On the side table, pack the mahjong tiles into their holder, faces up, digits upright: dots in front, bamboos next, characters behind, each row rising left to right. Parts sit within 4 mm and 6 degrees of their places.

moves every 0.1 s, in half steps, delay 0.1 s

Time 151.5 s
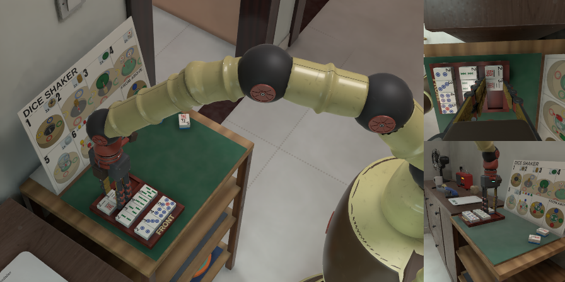C552 R448834468500600500416501555041e533703453

hold
R504496502499500502510
R504496502499500502507
R504496502500500500500
hold
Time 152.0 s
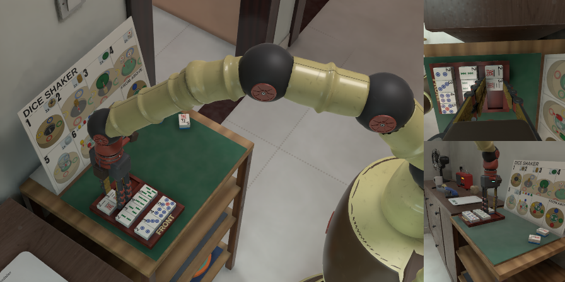C552 R448834468500600500416500555043e533702453

hold
R503496499
R503494499
R504480502
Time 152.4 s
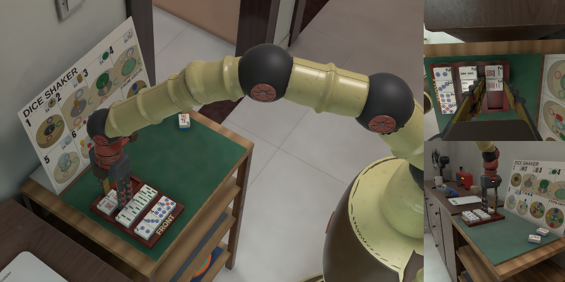C552 R448834468500600500416500555048e533702453

R505466509500506500506
R515462538500522500500
R527468571500538500500
R533480593500548500500
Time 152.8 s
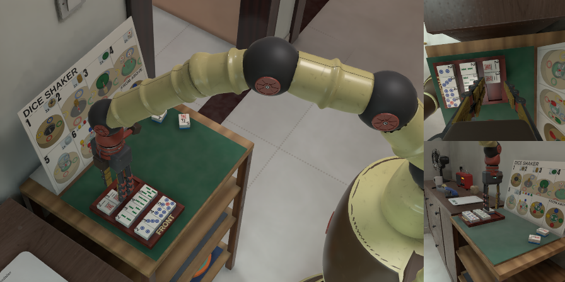C552 R450829473500600500423500564050e535699455

R533492600500554500500
R534498602500556500500
R535498601500556500500
R535496601500554500500
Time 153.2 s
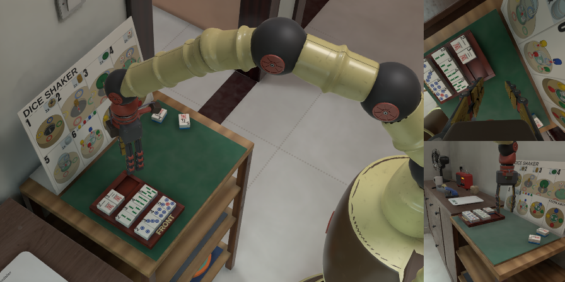C552 R457828495500600499455500589054e539697466

R536496603500554500500
R536496603500554500500
R534496602503554499500
R535496601503554499500
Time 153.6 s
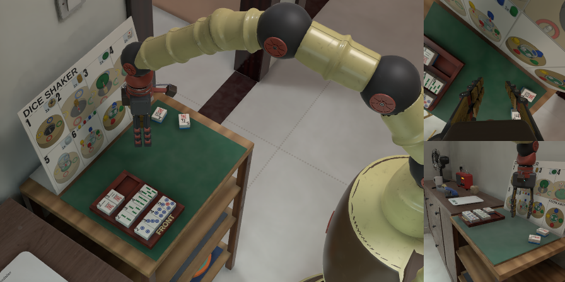C552 R465827520500600499499501600054e544698480

R534498596500552500500
R531502584500546500500
R524506568502536501500
R516510541502522501500
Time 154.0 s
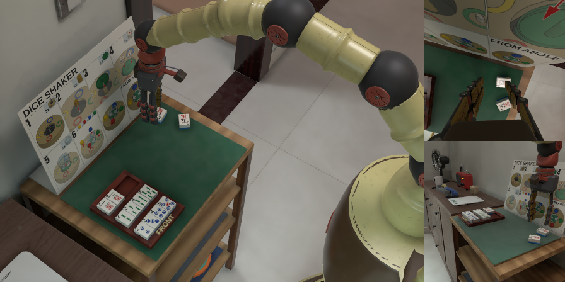C552 R470828536500600499531501595054e546701488

R507508520502512501500
R505506504
hold
R503496499
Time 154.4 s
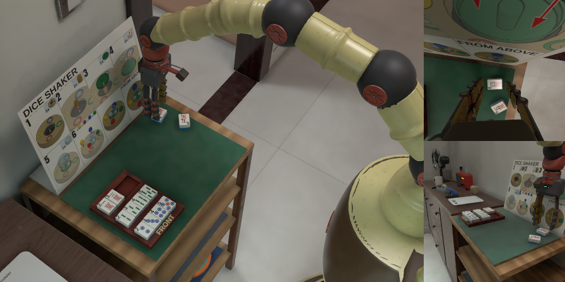C552 R472830541500600500539501592054e547704491

R503496499500500500500
R503498499
R503506499
R504516500
R504522500
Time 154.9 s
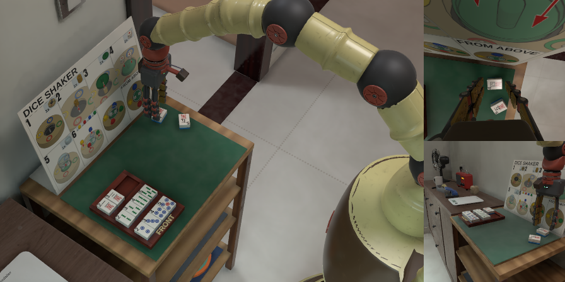C552 R472832541500600500539500592054e546705492

R504522500500500500482
R503514499
R503506499
hold
